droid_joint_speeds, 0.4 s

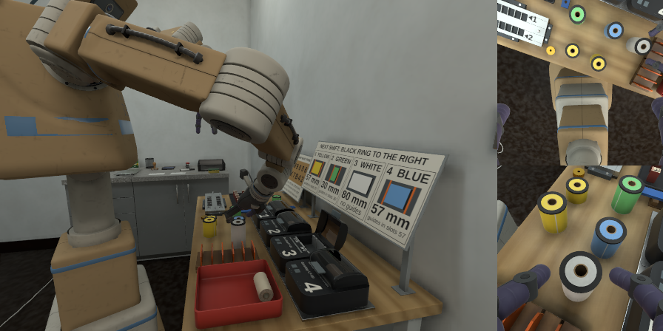R joints 61 53 -88 92 -42 19 125, 372 -190 103, 2 72 -70, 100 0 3, 54, tips 0 -36 146, 0 35 147. L joints 132 -12 -108 80 -70 45 -86, 347 -4 363, 0 0 -100, 0 -100 0, 126, tips 0 75 146, 0 -74 147. Torso joints 608. Base. Camera 46 -743 367, 54 83 -16, 84 -54 -1

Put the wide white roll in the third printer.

[-0.02, -0.03, 0.01, -0.04, 0.01, 0.04, 0.03, 0.57, 0.000, 0.000, 0.000, 0.000, 0.000, 0.000, 0.00, 0.00, 0.00, 0.00, 0.00, 0.00, 0.00, 0.00, 0.000, 0.000, 0.000, 0.000, 0.000, 0.000, 0.000, 0.000, 0.000, 0.000]
